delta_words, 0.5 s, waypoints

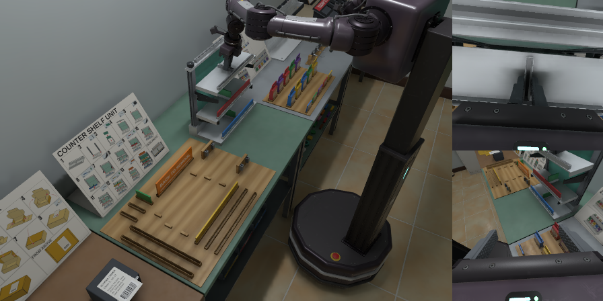R 436 824 1575, -66 54 -52, -62 0 79, 110. L 2 849 1423, -15 98 10, 50 -1 86, 12. Base. Camera 1137, 0 69 72, 100 0 0

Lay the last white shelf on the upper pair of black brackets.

R near 1 L left 6 down 5 near 3 tipleft 1 close 12 B500500500
